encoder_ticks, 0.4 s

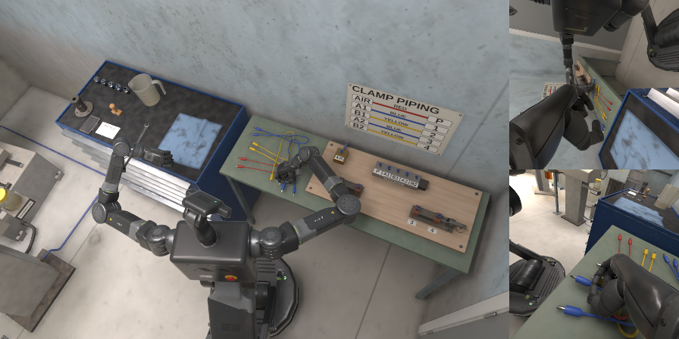R joints 77 63 -76 98 121 -75 -43, 402 -235 1, -35 8 -93, 22 97 0, 0, tips 18 39 106, 19 52 108, 7 44 64, -10 41 57, -22 41 52. L joints 73 67 -33 102 128 -91 -94, 423 265 217, 51 -35 -79, 57 82 0, 11, tips 17 -28 107, 18 -66 107, 6 -44 75, -10 -40 66, -21 -39 60. Torso joints 233. Base. Camera -347 -411 1594, 45 18 -87, 7 -98 -16
2919,2766,1183,3158,3429,1200,1561,0,18,39,106,19,52,108,7,44,64,-10,41,57,-22,41,52,2875,2807,1670,3213,3501,1014,981,11,17,-28,107,18,-66,107,6,-44,75,-10,-40,66,-21,-39,60,233,0,0,2048

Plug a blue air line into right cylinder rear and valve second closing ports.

3024,2769,1215,3194,3431,1164,1620,0,19,50,101,21,42,102,7,45,62,-10,44,55,-22,42,50,2875,2807,1670,3213,3501,1015,981,12,17,-28,106,18,-66,107,6,-43,74,-10,-40,66,-21,-39,60,233,0,0,2048
